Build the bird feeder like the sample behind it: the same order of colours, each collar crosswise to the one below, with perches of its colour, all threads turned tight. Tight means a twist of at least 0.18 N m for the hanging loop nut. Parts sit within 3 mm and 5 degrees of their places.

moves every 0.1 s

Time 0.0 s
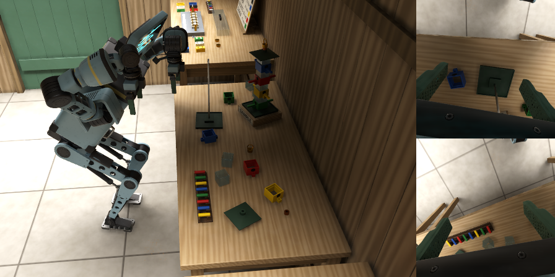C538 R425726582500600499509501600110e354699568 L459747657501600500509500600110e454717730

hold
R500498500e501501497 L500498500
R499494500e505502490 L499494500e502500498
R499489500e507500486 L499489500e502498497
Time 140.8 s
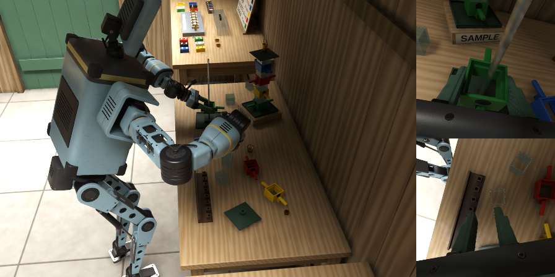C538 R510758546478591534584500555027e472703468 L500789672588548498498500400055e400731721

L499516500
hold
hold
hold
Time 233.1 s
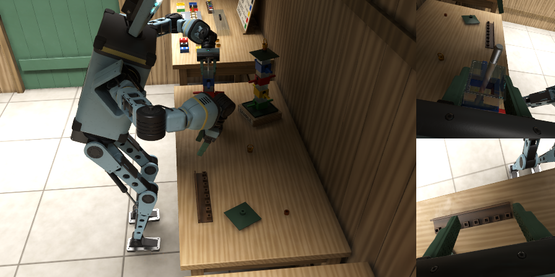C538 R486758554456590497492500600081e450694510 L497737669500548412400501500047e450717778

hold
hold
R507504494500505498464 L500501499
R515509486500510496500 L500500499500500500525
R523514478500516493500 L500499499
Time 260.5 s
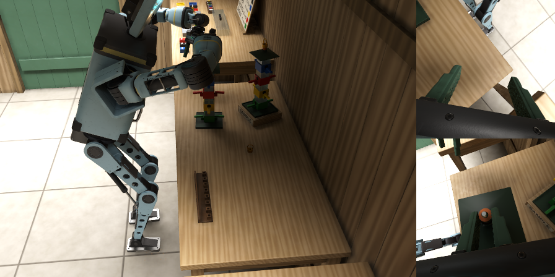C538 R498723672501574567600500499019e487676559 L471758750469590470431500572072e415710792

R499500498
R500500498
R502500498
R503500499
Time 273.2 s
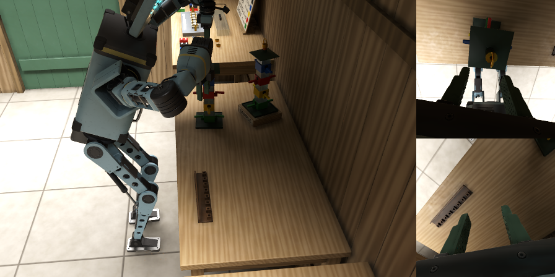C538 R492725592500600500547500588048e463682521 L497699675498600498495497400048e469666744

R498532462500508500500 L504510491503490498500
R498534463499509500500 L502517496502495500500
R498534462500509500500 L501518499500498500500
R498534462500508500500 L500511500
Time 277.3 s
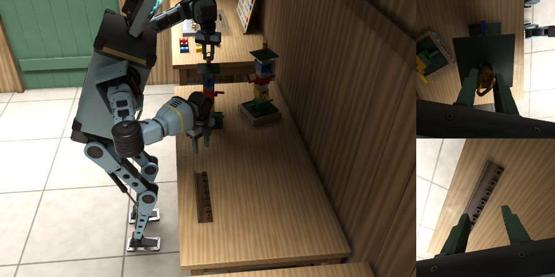C538 R489759553500600500571500570048e431705502 L497720672500600500408500539024e476683744

L500502500500553500500
L500502500500552500500e500500501
L500502500500553500500e499497501
L500502500500553500500
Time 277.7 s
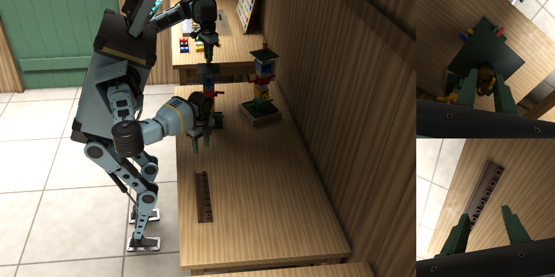C538 R489759553500600500571500570048e431705502 L497720672500600500464500593024e476683744

L500502500499553500500e501503501
L500502500499553500500e498498503
L500502500500553499500e499499501
L500502500500552499500e500498501
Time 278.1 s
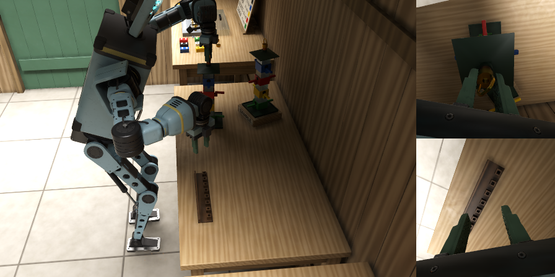C538 R489759553500600500571500570048e431705502 L497720672501600500542500591024e476683744

L500502500500549500500e500500501
L500502500500540500500
L500502500500528500518
L500502500500515500500
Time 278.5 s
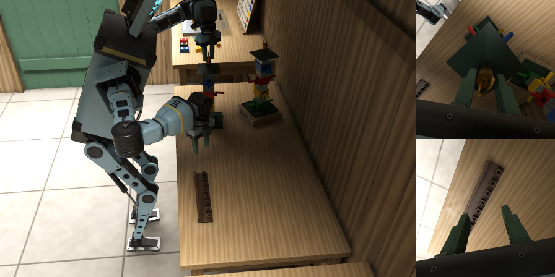C538 R489759553500600500571500570048e431705502 L497720672500600500582500558035e477684744

hold
hold
hold
hold
L500500500500490500500
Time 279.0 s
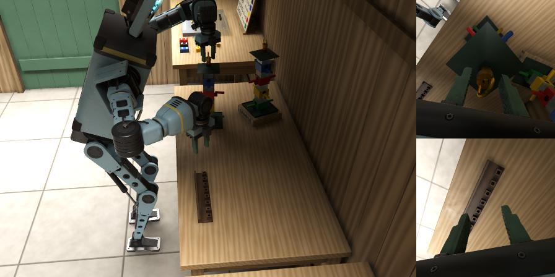C538 R489759553500600500571500570048e431705502 L497721672500600500582500558042e477685744

L500500500500479500500
L500500500500466501500e498492501
L500500500500456501500
L501499500500451500500e495487501
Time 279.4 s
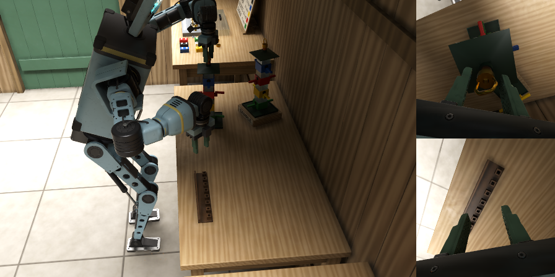C538 R489759553500600500571500570048e431704502 L497721672500600500539500592042e476682744

L500500500500449500500
L500499500500449500500
L500500500500449500500
L500500500500449500500e494487501
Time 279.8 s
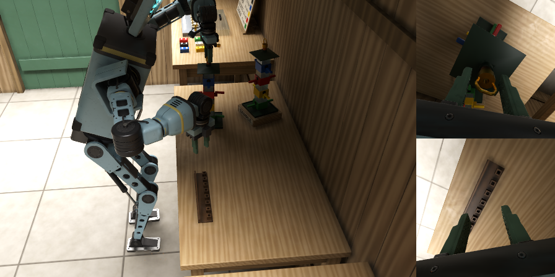C538 R489759553500600500571500570048e431704502 L498720672500600500463500593042e474677745

L500500500500449501500
L500499500500449500500
L500499500500449500500e494487499
L500500500500449500500
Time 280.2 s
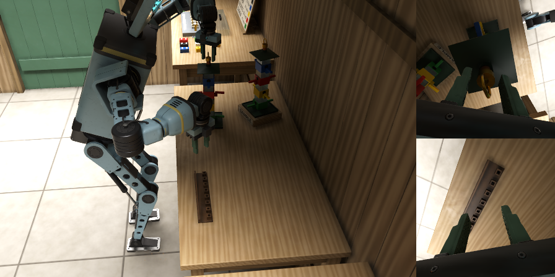C538 R489759553500600500571500570048e431705502 L498720672500600500408500539042e471672744

L500500499500449500500
L499500500500449500500e494487497
L500500500500449501500
L500500500500449501500
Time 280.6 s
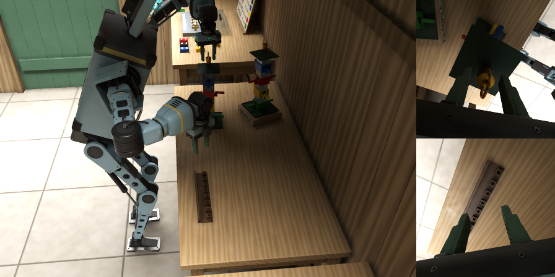C538 R489759553500600500571500570048e431705502 L498720672500600500407500463042e469666744

L500500500500449500500e492485496
L500500500500449500500
L499499499500449500500
L500499500501449500500e492484493
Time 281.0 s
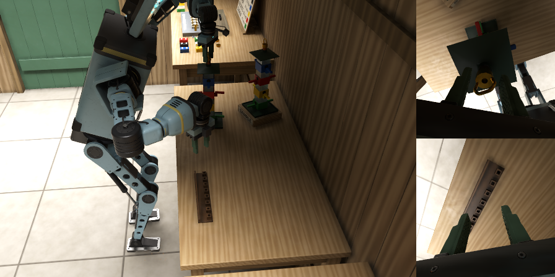C538 R489759553500600500571500570048e431705502 L497720672500600500459500409042e466660742

L500500500501449501500
L500500500500449500500
L500500500500450500500e490485493
L499499500500451500500e493489495
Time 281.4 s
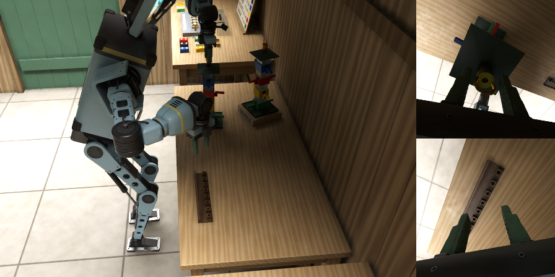C538 R489759553500600500571500570048e431705502 L498720672500600500535500406042e461653739

L500500500500451500500e498496498
L500500500500451500500e501501500
L500500500500451501500e501502500
L500500500500451501500e504507503
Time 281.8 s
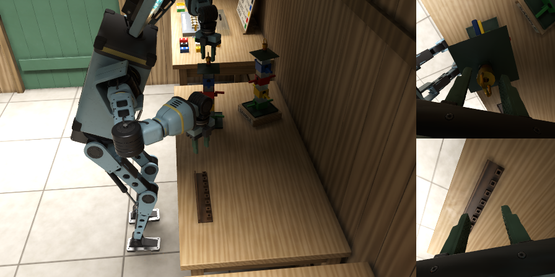C538 R489759553500600500571500570048e431705502 L497720672500600500589500455042e461653739

L500500500500452500500e503505502
L500500500500460500500
L500499500500471500460
L500500500500484500460
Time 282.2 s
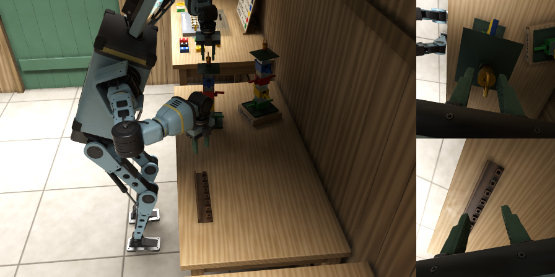C538 R489759553500600500571500570048e431705502 L497720672500600500600500507028e461652739

L500500500500494500465
hold
hold
L499501500500508500500
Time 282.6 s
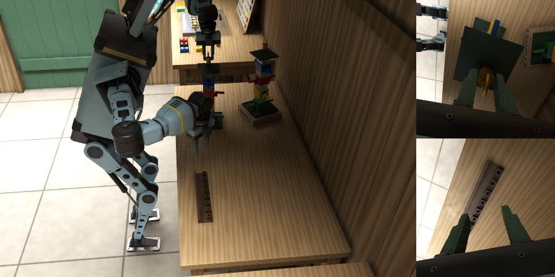C538 R489759553500600500571500570048e431705502 L498720672501600500600499508025e460652739

L499502500500519500500
L499503500500532500500
L499503500500543500500
L500503500500549500500
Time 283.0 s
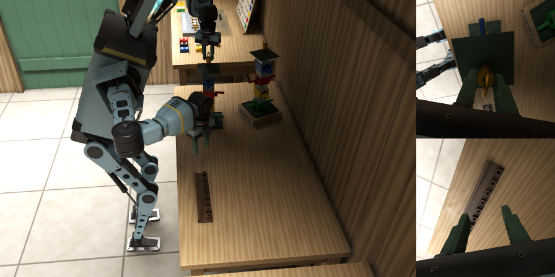C538 R489759553500600500571500570048e431705502 L497720672500600500590500457025e463656741

L500503500500552500500
L500503500500552500500e508514505
L500502500500552500500
L501502500500552499500
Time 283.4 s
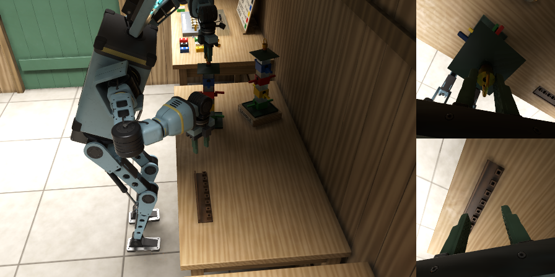C538 R489759553500600500571500570048e431705502 L497720672500600500534501406025e467662743

L501502500499552499500
L501502500499552500500e507513503
L501502500499553500500
L501502499499552500500
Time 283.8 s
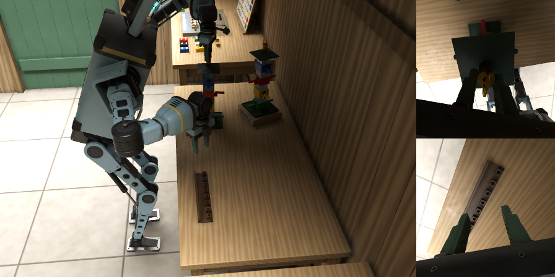C538 R489759553500600500571500570048e431704502 L497720672500600501458501409025e470668744

L501502499499552500500
L501502499499552500500e505513503
L501502499499552500500
L501502499499552500500
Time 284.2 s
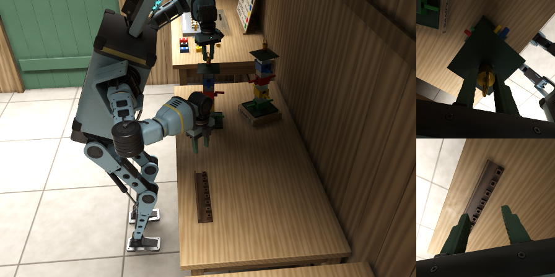C538 R489759553500600500571500570048e431705502 L497720672500600501407500464025e473674744

L500502499499553500500e505512501
L500502498499553500500
L500502498499552500500
L500502499499552500500
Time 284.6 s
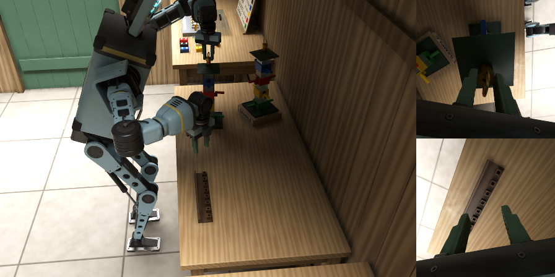C538 R489759553500600500571500570048e431704502 L498720672500600501408500540025e475679744

L500502499499552500500e504512500
L499502499499552500500
L499502499499553500500e502506500
L499502499500553500500e498496501
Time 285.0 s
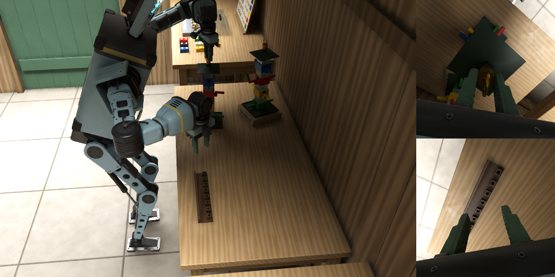C538 R489759553500600500571500570048e431705502 L498720672500600500463500593025e476683744

L499502499500552500500
L499502500500552500500e502505501
L499502500500552500500e498498501
L499502500500552500500
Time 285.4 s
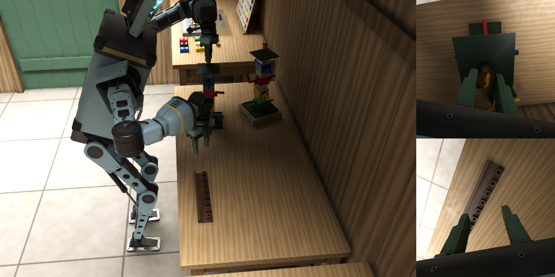C538 R489759553500600500571500570048e431705502 L498720672501600500539500592025e476682744

L499502500500550500500
L499502501500542500500e503508499
L499502501500531500517
L499502501500518500500
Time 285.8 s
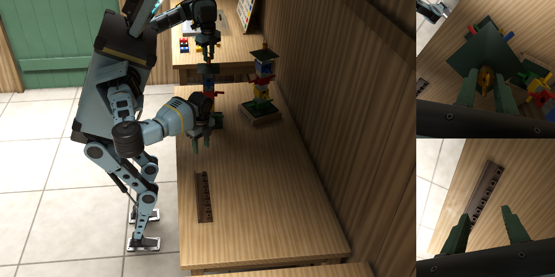C538 R489759553500600500571500570048e431705502 L497720672500600500581499558032e477684744

hold
hold
hold
hold
L500500500500490501500
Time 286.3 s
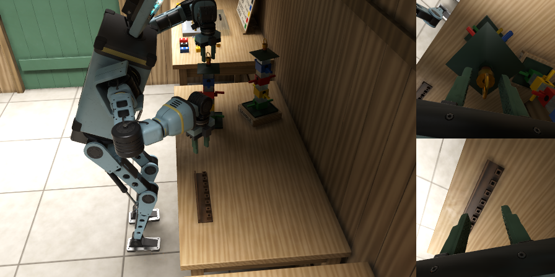C538 R489759553500600500571500570048e431705502 L497721672501600500583500556042e477685744

L500500500500479501500
L500500500500466500500e497492502
L500500500500456500500
L500500500500451500500
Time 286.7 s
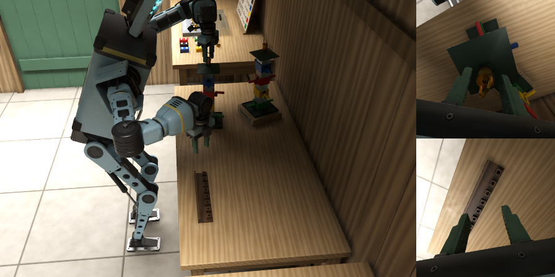C538 R489759553500600500571500570048e431705502 L497721672500600500547500588042e476682744

L500500500500449500500e496489500
L500499500500449500500
L500500500500449500500
L500500500500449501500e495488500
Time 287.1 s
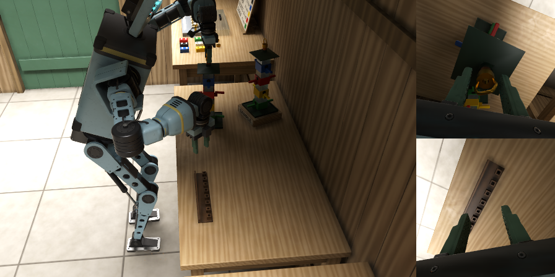C538 R489759553500600500571500570048e431705502 L497721672501600500472500596042e474678745

L500500500500449501500
L500499500500449500500
L500500500500449500500e494487500
L500500500500449500500
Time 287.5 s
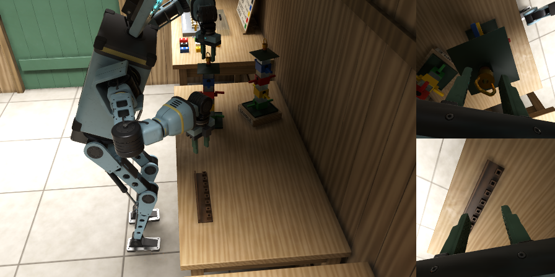C538 R489759553500600500571500570048e431705502 L497721672500600500412500548042e472673745

L500499500500449500500
L500500500500449501500
L500500500500449500500e493486497
L500500499500449500500
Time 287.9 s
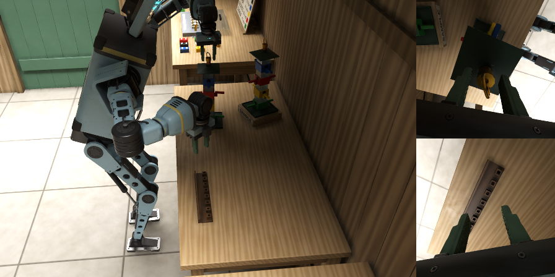C538 R489759553500600500571500570048e431705502 L498720672500600500404500473042e469667744

L499500499500449500500
L500499500500449500500e493485495
L500500500500449501500
L500500499500449501500
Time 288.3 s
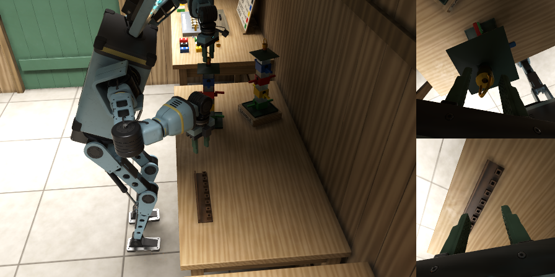C538 R489759553500600500571500570048e431705502 L497720672500600500451500413042e466661743

L500500500501449500500e491484494
L500499500501449500500
L500500500500450500500
L500500500500451500500e490485493
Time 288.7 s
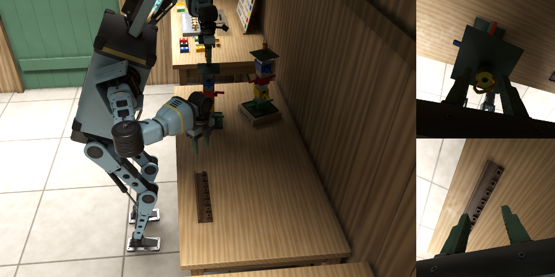C538 R489759553500600500571500570048e431705502 L497720672500600500526500403042e463655740

L500500500500451500500e494491496
L500500500500451501500e500500500
L500500500500451501500e501502501
L500500500500451500500e502503502
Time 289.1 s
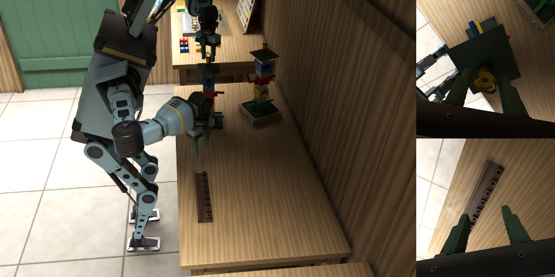C538 R489759553500600500571500570048e431705502 L498720672500600500585500447042e461653739

L500499500501452500500
L500500500500460500500
L500500500500471500460
L500500500500484501460
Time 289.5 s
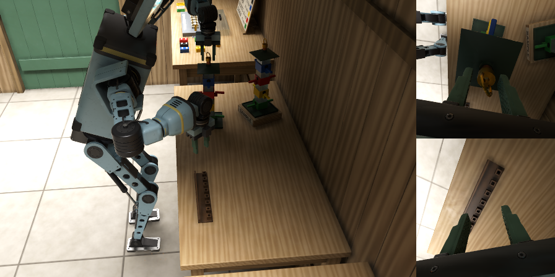C538 R489759553500600500571500570048e431705502 L497720672500600500600500504032e460650738

L500500500500494500468
L499500500500499500500
L499500500500501500500
L499501500500508500500
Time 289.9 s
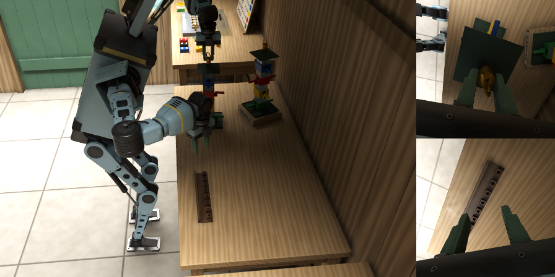C538 R489759553500600500571500570048e431705502 L498720672500600500600500509024e459650738

L499502500500518500500
L500502500500532500500
L500502500500544500500
L500502500500549500500
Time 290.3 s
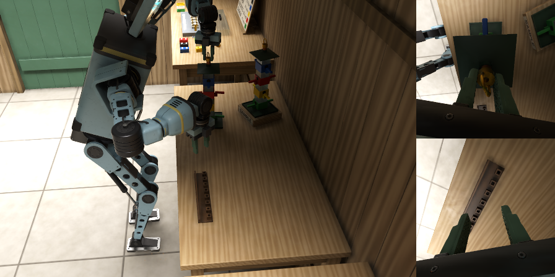C538 R489759553500600500571500570048e431705502 L497720672500600500594500465024e462654740

L500502500499551500500
L500502500499552500500
L501502500500552499500e508514504
L501502500499552499500
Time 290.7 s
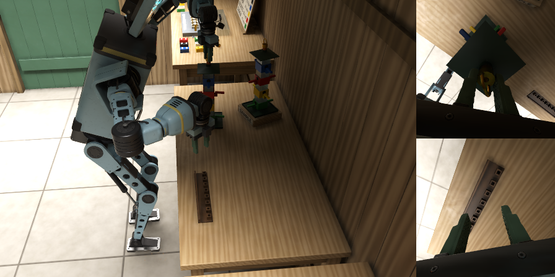C538 R489759553500600500571500570048e431705502 L497720672500600500543501410024e466661742

L501502500499552500500
L501502500499552500500e507514504
L501502500499552500500
L501502499499552500500
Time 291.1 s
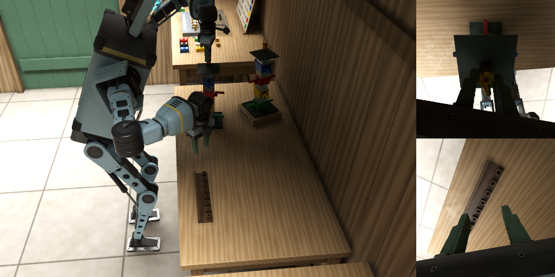C538 R489759553500600500571500570048e431705502 L497720672500600501468501405024e469667744

L501502499499552500500
L501502499499552500500e505512503
L501502499499552500500
L501502499499553500500
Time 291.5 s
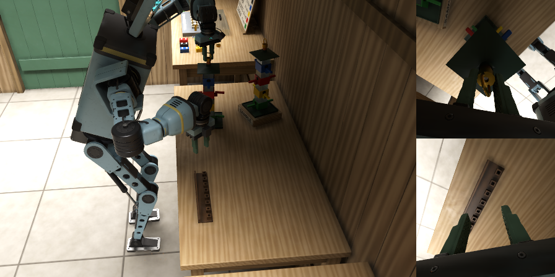C538 R489759553500600500571500570048e431705502 L497720672500600501411500455024e472672744

L501502499499553500500
L500502499499552500500e505513501
L500502499499552500500
L500502499499552500500e504511501
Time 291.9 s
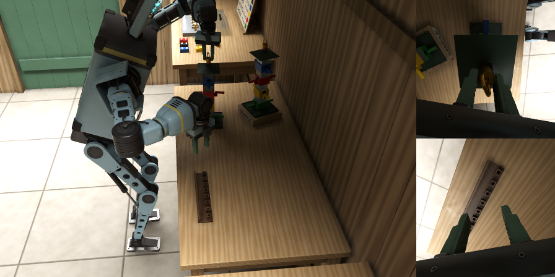C538 R489759553500600500571500570048e431705502 L498720672500600501405500531024e474678745

L500502499499552500500
L500502499499552500500
L499502499500552500500
L499502499500552500500e503506500
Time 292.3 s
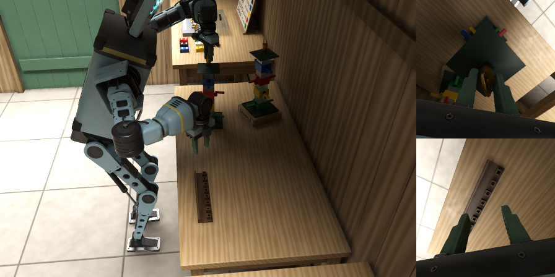C538 R489759553500600500571500570048e431705502 L498720672500600500454500589024e476683744

L499502499499552500500e497496501
L499502500499553500500
L499502500500552500500e502504500
L499502500500551500500e498498501
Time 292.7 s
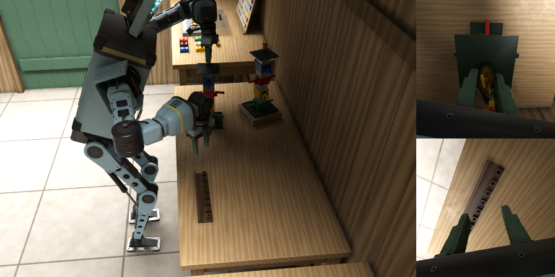C538 R489759553500600500571500570048e431705502 L498721672500600500530500595024e476683744

L499502501500550500500
L499502501500542500500
L499502501500531500518
L499502501500518500500e500501501
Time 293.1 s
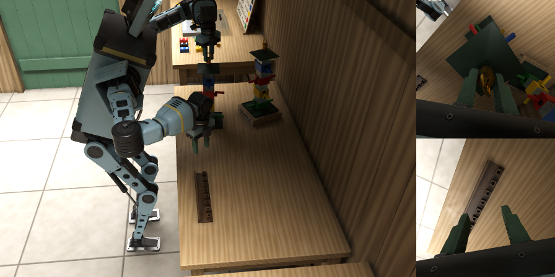C538 R489759553500600500571500570048e431704502 L498721672500600500579500561030e477684744

L500501501
hold
hold
hold
hold
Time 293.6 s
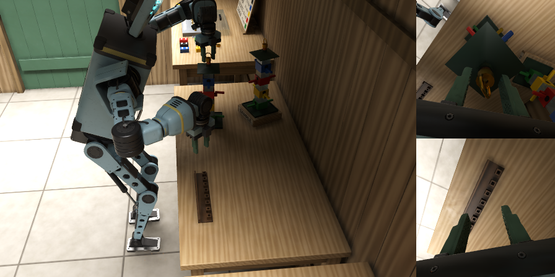C538 R489759553500600500571500570048e431705502 L498721672500600500583500556042e476684745

L500500500500490500500
L500500500500477500500
L500500500500464500500
L500500500500454501500
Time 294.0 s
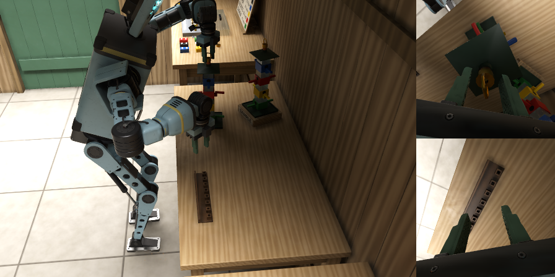C538 R489759553500600500571500570048e431705502 L498721672501600500561500580042e476682745

L500500500500449501500e496489500
L500499500500447500500
L499499500501447500500
L500500500500447501500e495488500
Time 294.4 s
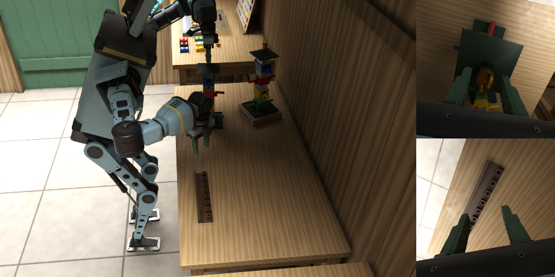C538 R489759553500600500571500570048e431705502 L497721672501600500486500599042e474678745

L500500500500447501500
L500500500500447500500
L500500500500447500500e494486498
L500499500500447500500
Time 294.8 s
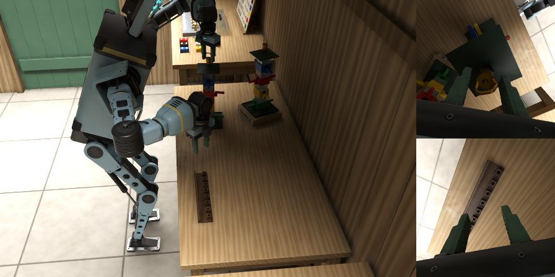C538 R489759553500600500571500570048e431705502 L498721672500600500419500558042e472672745

L500499499500447500500
L500500499500447500500e494487498
L500500500500447500500
L499500500500447501500e492485498
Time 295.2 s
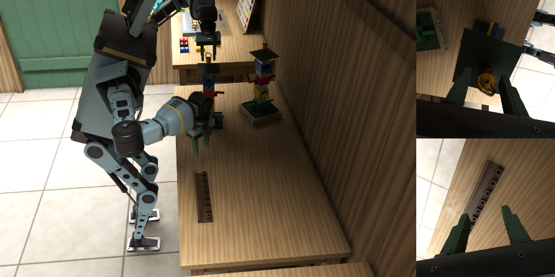C538 R489759553500600500571500570048e431705502 L498720672500600500402500481042e469666744

L500500500500447501500
L500499500500447500500
L500500500500447500500
L500500500501447500500e490483495
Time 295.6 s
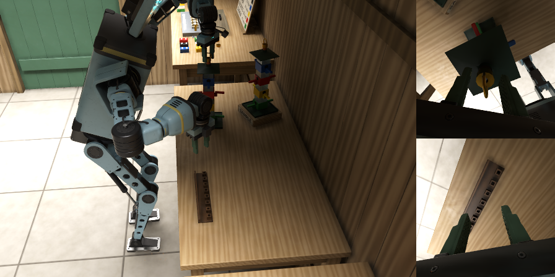C538 R489759553500600500571500570048e431705502 L497721672500600500446500416042e466661742

L500500499501447500500
L500499499500450500500
L500500500500460500500e497496499
L500500501500471501460e503505503
